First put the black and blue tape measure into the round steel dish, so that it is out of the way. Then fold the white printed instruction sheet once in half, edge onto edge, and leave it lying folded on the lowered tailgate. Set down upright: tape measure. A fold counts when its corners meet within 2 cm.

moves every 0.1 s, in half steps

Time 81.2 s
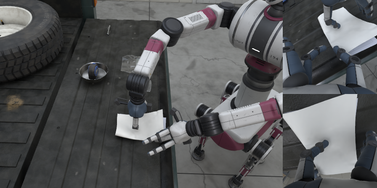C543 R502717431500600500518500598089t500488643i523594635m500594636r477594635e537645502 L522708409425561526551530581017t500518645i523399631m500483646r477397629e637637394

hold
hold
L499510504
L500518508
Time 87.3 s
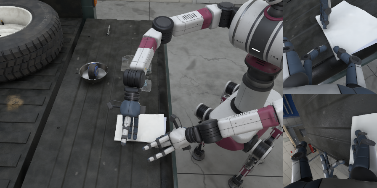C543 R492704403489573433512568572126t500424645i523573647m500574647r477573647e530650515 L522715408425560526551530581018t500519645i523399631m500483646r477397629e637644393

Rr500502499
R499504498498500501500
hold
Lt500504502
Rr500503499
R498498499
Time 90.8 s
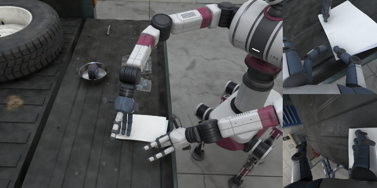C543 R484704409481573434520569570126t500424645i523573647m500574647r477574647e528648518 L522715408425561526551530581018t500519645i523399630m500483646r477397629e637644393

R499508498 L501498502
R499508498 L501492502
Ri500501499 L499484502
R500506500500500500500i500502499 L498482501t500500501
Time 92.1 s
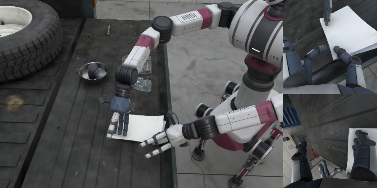C543 R479704409481573434520568570126t500424645i523574646m500574647r477574647e529650516 L519711408425561526552529580018t500519645i523399630m500483646r477397629e635641395

R465502502 L469500501
R470496502i500503499 L468504499
R480482502 L468504499498500501500
R492462502i500499500 L471504500
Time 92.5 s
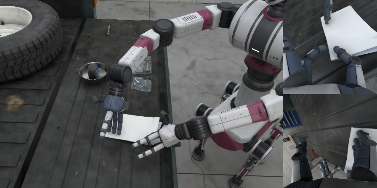C543 R474702409481573434520568570126t500424645i523577645m500574647r477574647e531651512 L512711408425561526552530580018t500519645i523399630m500483646r477397629e630645400

R510452505496500501500i500498501 L479502500
R527460513494500500500i500497501
R546474524487498499500
R566484535482494497500
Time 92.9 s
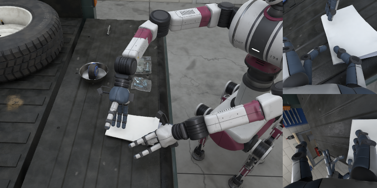C543 R479694412481570431520572567126t500424645i523574646m500574647r477574647e527646523 L510711408425561525552530580018t500519645i523399630m500483646r477397629e627647403

R583488543478492496500e474478607
R590488545477494494500e483478601
R592488546477494494500
R590488547476492496500
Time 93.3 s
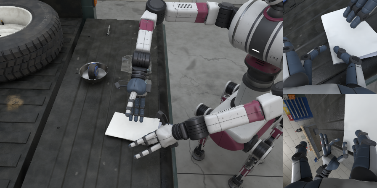C543 R500691422486556418519582553126t500424645i523574646m500574647r477574647e523641544 L510711408425561525552530580018t500519645i523399630m500483646r477397629e627647402

R585492542476492496500
R577498536477492494500
R567504531482494495500
R558508527487496499500
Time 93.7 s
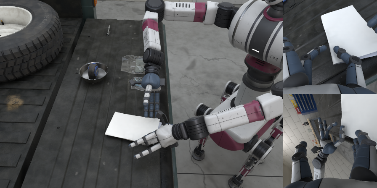C543 R515690430491544411520589542126t500424645i523574646m500574647r477574647e523647558 L510711408425561525552530580018t500519645i523399630m500483646r477397629e627647402

R550514523490498501500
R547520520490500501500
R541524520490502501500 L500502500
R536522517490502503500
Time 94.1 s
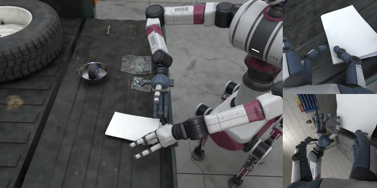C543 R525694434490538408519592535126t500424645i523574646m500574647r477574647e525659565 L510711408425561525552530580018t500519645i523399630m500483646r477397629e627647402

R524514512
R512508505
hold
R500502500499500498500
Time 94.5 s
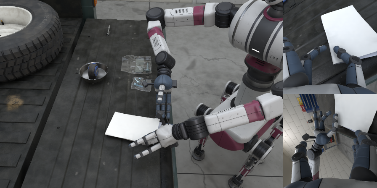C543 R527695435489536407518592534126t500424645i523574646m500574647r477574647e526663567 L510711408425561525552530580018t500519645i523399630m500483646r477397629e627647402

hold
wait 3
L502500499
hold
hold
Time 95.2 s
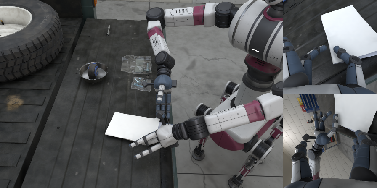C543 R527695435490536407519592534126t500424645i523574646m500574647r477574647e526663568 L510711408425561525552530580018t500519645i523399630m500483646r477397629e628647402

hold
R509504487 L500502492
R516508477 L500504485
R518512474 L501508481
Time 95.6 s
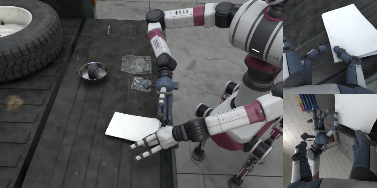C543 R529696432490536407519592534126t500424645i523574646m500574647r477574647e526665565 L510712406425561525552530580018t500519645i523399630m500483646r477397629e628648402

R514514477 L501506481
R508516485
R502516491
R498516499
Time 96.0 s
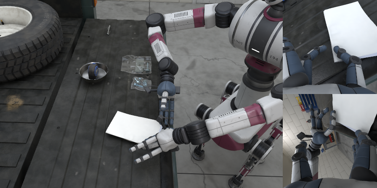C543 R530699429490536407519592534126t500424645i523574646m500574647r477574647e526668561 L510713404425561525552530580018t500519645i523399630m500483646r477397629e628649402

R496514501
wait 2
Ri500503499
Ri500504499
Ri500505499 L499500498
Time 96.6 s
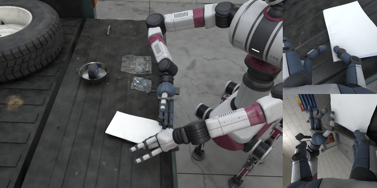C543 R530700429490536407519592534126t500424645i523571648m500574647r477574647e526669562 L510713404425561525552530580018t500519645i523399630m500483646r477397629e628649402

Ri500505498
Ri500506498
L498500499
Ri500507497 L493500491
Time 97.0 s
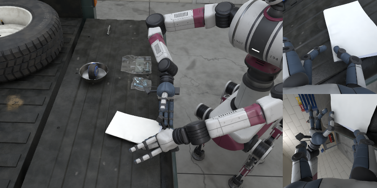C543 R530700429490536407519592534126t500424645i523571648m500574647r477574647e526669562 L510713404425561525552530580018t500519645i523399630m500483646r477397629e628650402

Ri500507497 L492502488
Ri500508496 L495510489
L496514495
Ri500509496 L498516499
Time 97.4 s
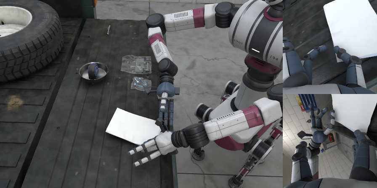C543 R530700429490536407519592534126t500424645i523572647m500574647r477574647e526669561 L509715402425561526552530580018t500519645i523399630m500483646r477397629e626653404

R499502498 L500514500
R503496495i500509496 L499508498
R505494490i500509496
R504498486
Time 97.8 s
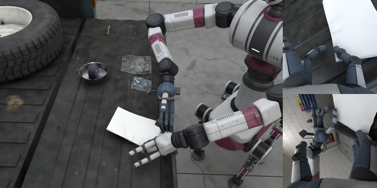C543 R531699428489536407518592534126t500424645i523576645m500574647r477574647e526669560 L509715402425561526552530580017t500518644i523399630m500483646r477397629e626654404

R502504485 Lt500500501
R499512490
R498516494i500504499 Lt500501501
hold
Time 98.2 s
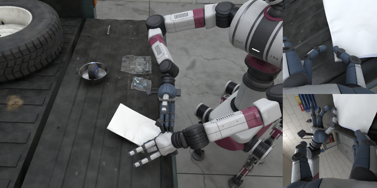C543 R531700426489536407518592534126t500424645i523572647m500574647r477574647e526669558 L509715402425561525551530580017t500517645i523399630m500483646r477397629e626654404

Lt500502501
hold
Ri500511495
Lt500503501
R496506501i500512495
R493504506i500513494
R489502513
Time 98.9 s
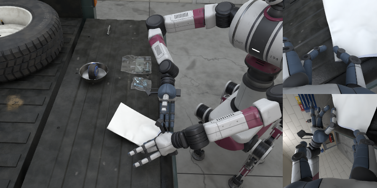C543 R531700427490536407518592534126t500424645i523571648m500574647r477574647e526669559 L509715402425561526551530580017t500518645i523399630m500483646r477397629e626654404

R487502518i500514494 Lt500503501
R488502518i500513494
R493498510i500513494 Lt500504501
R495490505500500500500
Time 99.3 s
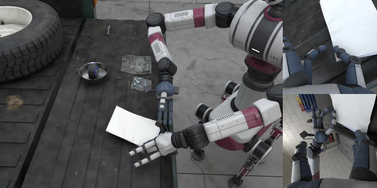C543 R529700430490536407519592533126t500424645i523574647m500574647r477574647e526668562 L509715402425561526551530580017t500518645i523399630m500483646r477397629e626654404

R497480503
R499474502
R502472499i500497501
R503480497i500491504
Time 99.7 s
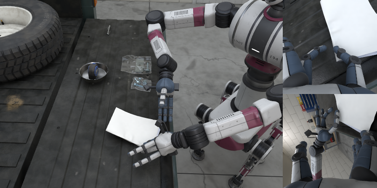C543 R529695430490536407518592533126t500424645i523584642m500574647r477574647e526665563 L509715402425561525551530580018t500519645i523399630m500483646r477397629e626654404

R501490498i500490504
R500498500i500493503
hold
hold
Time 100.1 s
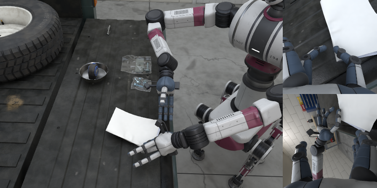C543 R529693430490536407518592533126t500424645i523575646m500574647r477574647e525664563 L509715402425561525551530580018t500519645i523399630m500483646r477397629e626654404

R501502498
R504506491
R508512483
R508520483
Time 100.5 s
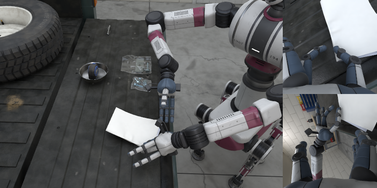C543 R531695428490536407519592533126t500424645i523574646m500574647r477574647e525665561 L509715402425561525551530580018t500519645i523399630m500483646r477397629e626654404

R504524486
R502520491
R501516496
R500510500
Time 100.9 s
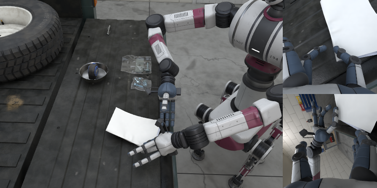C543 R531699426490536407518592533126t500424645i523574646m500574647r477574647e526668559 L509715402425561525551530580018t500519645i523399630m500483646r477397629e626654404

hold
hold
hold
R498506501
R496510501
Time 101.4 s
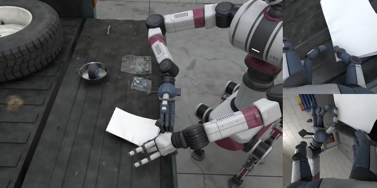C543 R531700427490536407518592533126t500424645i523574646m500574647r477574647e526669559 L509715402425561525551530580018t500519645i523399630m500483646r477397629e626654404

R496512501
R498512501
hold
Ri500505499
Ri500506498 L499506498
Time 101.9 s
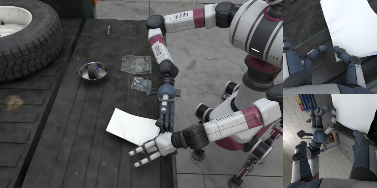C543 R531701427490536407518592534126t500424645i523569648m500574647r477574647e526669559 L509715402425561525551530580018t500519645i523399630m500483646r477397629e626654404

Ri500508498 L498506494t500504500
Ri500509497 L498506492
Ri500510496 L498506492t500503500
L498506492
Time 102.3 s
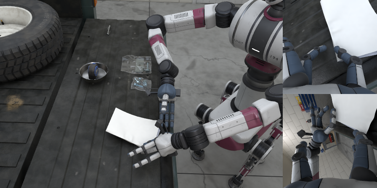C543 R531701427489536407518592534126t500425645i523569649m500574647r477574647e526669559 L509715401425561526551530580020t500521645i523399630m500483646r477397629e625655405

Ri500511495 L498506492t500501501
Ri500512495 Lt500500501
Ri500513494
Ri500513494 Lt500500501
Ri500514494 L497506497t500500501
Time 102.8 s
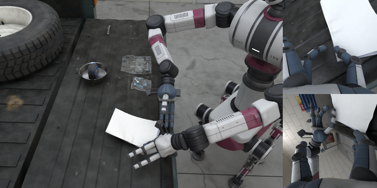C543 R531701427490536407518593533126t500425645i523570648m500574647r477574647e526669559 L509715400425561526552530580019t500520645i523399630m500483646r477397629e625655406

Ri500514494
R498508499i500515493 Lt500499500
Ri500515493
R499502498i500516493
R500492500 L500504500t500499500
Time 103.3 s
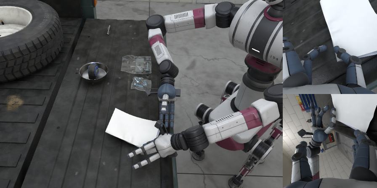C543 R531700426489535407518593533126t500425645i523573647m500574647r477574647e526669559 L509715400425561526552530580018t500519645i523399630m500483646r477397629e625656406

R499484498i500516492 L500504500
R499480496i500513493
R496482495
R492490494i500497502
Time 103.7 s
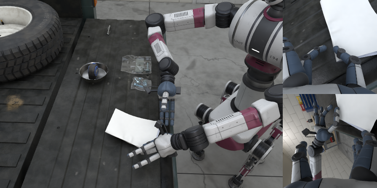C543 R530696426490536407518592533126t500425645i523587640m500574647r477574647e525667558 L509715400425561526552530580017t500518645i523399630m500483646r477397629e625655405

R491504496i500490505
R495516497i500488506
R500522500
R500520500
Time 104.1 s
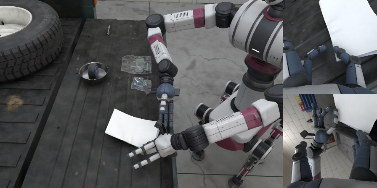C543 R529699426490536407518592533126t500424645i523575646m500574647r477574647e526668558 L509715400425561525552530580017t500518645i523399630m500483646r477397629e625655405

R500516500
R500512500 Lt500501500
R500512500
hold
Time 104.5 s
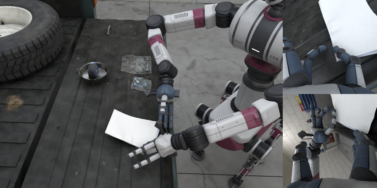C543 R530701426490536407518592533126t500424645i523570648m500574647r477574647e526669558 L509715400425561525552530580017t500518645i523399630m500483646r477397629e625655405

Ri500505498
Ri500507498 Lt500502501
Ri500508497
Ri500509497
Ri500510496 L499502498
R498508499 L499502496t500503501
Ri500511495 L496500495
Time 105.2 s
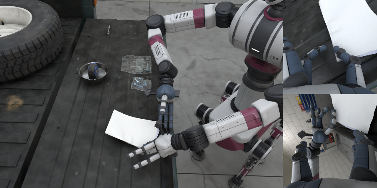C543 R530701426490536407518592534126t500425645i523569648m500574647r477574647e526669558 L509715400425561525552530580017t500518645i523399630m500483646r477397629e625655406

Ri500512495 L496500495
Ri500513495 L496502493
Ri500514494 L498502492t500501500
Ri500515494
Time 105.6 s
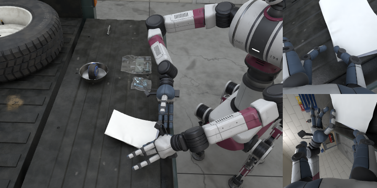C543 R530701426490536407518592534126t500425645i523570648m500574647r477574647e526669558 L508715399425561526552530580019t500520645i523399630m500483646r477397629e624656407

Ri500515493
Ri500516493
Ri500517492 Lt500500499
hold
Ri500518492 L497500497
Ri500518491 L496500495
Ri500519491 L496500495t500499500
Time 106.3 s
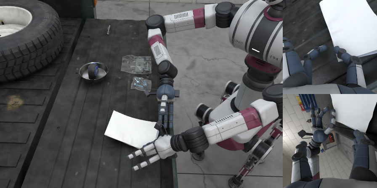C543 R530701426490536407518593533126t500425645i523571648m500574647r477574647e526669558 L508715398425561525551530580019t500520644i523399630m500483646r477397629e624657407

L497500497t500499501
Ri500520490 L496500495
Ri500520490 L498502494t500499501
Ri500521490 L498502494
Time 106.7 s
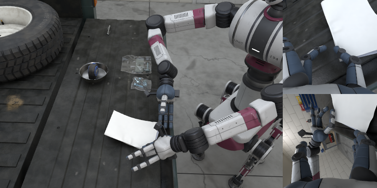C543 R530700426490535407518593533126t500425645i523571647m500574647r477574647e526669558 L508715397425561525552530580018t500519645i523399630m500483646r477397629e623657408

Lt500499500
Ri500521489
Ri500521489
Ri500522488
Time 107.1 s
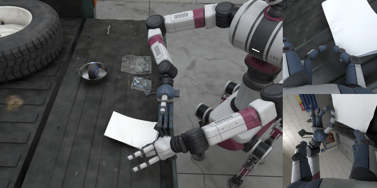C543 R530700425490535407518593533126t500425645i523572648m500574647r477574647e526669558 L508715397425561525552530580018t500519645i523399630m500483646r477397629e623658408

R498512501
Ri500523488
L498502499
Ri500523487
Ri500523487
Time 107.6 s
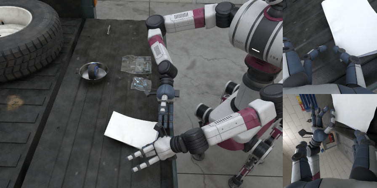C543 R530700425490535407518593533126t500425645i523572647m500574647r477574647e526669558 L508715397425561525552530580018t500519645i523399630m500483646r477397629e623658409

hold
Ri500524487
hold
Ri500524487 Lt500501499m500498500
Ri500525487 L498490499t500510499m500490500
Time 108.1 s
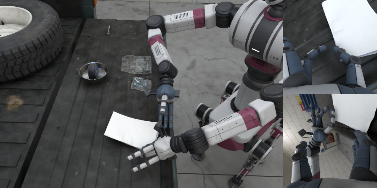C543 R530700425490535407518593533126t500425645i523572647m500574647r477574647e526669558 L508715397425561525552530580019t500519645i523399630m500483646r477397629e623658409

L498476499t500518500m500482501
L500466508m500484500
L504466520
Ri500525486 L505480526
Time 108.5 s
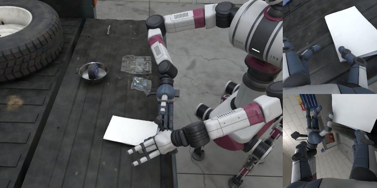C543 R530700425490535407517593533126t500425645i523573648m500574647r477574647e526669558 L508708399425561525551530580051t500535645i523399630m500466646r477397629e625651405

L507500525m500498500
Ri500525485 L504518520
L501526510
Ri500526483 L501526504
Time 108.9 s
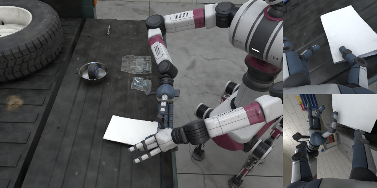C543 R530700425490535407517593533126t500425645i523573649m500574647r477574647e526669558 L509711403425561525551530580053t500536645i523399630m500465647r477397629e626650403

Ri500529481 L500520500
Ri500529480 L500516500
Ri500529479 L498514501
Ri500530478 L497510497
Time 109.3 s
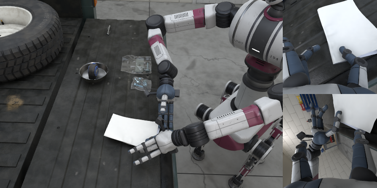C543 R530700425490535407517593533126t500425645i523573649m500574647r477574647e526669558 L509714403425561525552530580053t500536645i523399630m500465647r477397629e626652404

Ri500528480 L496506495
Ri500525481 L495506491t500501500
Ri500523482 L495506491
Ri500522483 L495506489
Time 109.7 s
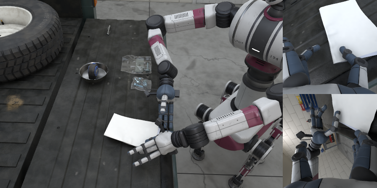C543 R530700425490535407517593533126t500425645i523573645m500574647r477574647e526669558 L509714401425561526552530580054t500537645i523399630m500465647r477397629e626653405

Ri500519487 L497504488
L497504490
Ri500518492 L495504491
Ri500519492 L496504493
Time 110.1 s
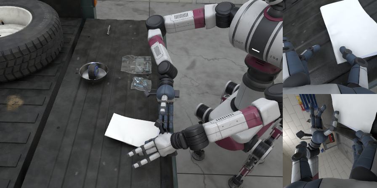C543 R530701425490535407518593533126t500425645i523573642m500574647r477574647e526669558 L508714400425561526552530580054t500537645i523399630m500465647r477397629e625654406

Ri500519493
Ri500518494
Ri500516495
Ri500516495
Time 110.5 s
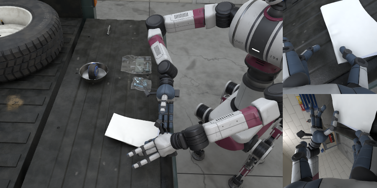C543 R530700426490535407518593533126t500425645i523573645m500574647r477574647e526669558 L508714400425561525552530580054t500537645i523399630m500465647r477397629e625655406

Ri500515495
Ri500516494 L499506498
L499508496t500500499
Ri500517492 L498508494
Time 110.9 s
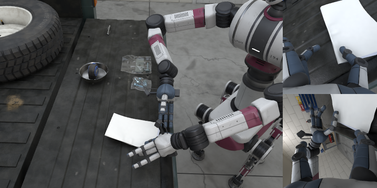C543 R530700426489536407518592534126t500424645i523573648m500574647r477574647e526668558 L508714399425561526551530580054t500536645i523399630m500465647r477397629e625655406

L495508491
L495508489t500501500
Ri500518491 L495508489
L495508489t500501501
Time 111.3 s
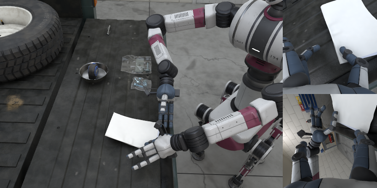C543 R530700426489536407518592534126t500424645i523573648m500574647r477574647e526668558 L508714398425561526552529580054t500537644i523399630m500465647r477397629e624657408

L494508487
Ri500519490 L494508487
L494508487t500500501
hold
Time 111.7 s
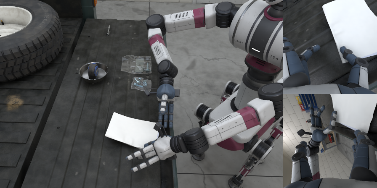C543 R530700426489536407517592534126t500424645i523573647m500574647r477574647e526668558 L507714396425561526552529581055t500538645i523399630m500465647r477397629e622659410

Lt500499501
hold
Ri500520489
Lt500498500
L496510493498496501500
L497508488498490501500
Ri500520489 L498508486496486501500t500498500
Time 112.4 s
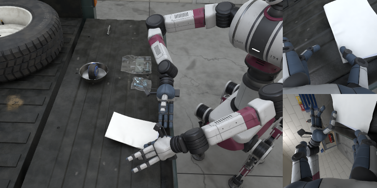C543 R530700426489536407517593534126t500424645i523573647m500574647r477574647e526668558 L508714395424561524549529582055t500537645i523399630m500465647r477397629e623658409

L498508486496486501500
Ri500521489 L498508486498486501500t500498500
L499508488498486501500
L499508488498488501500
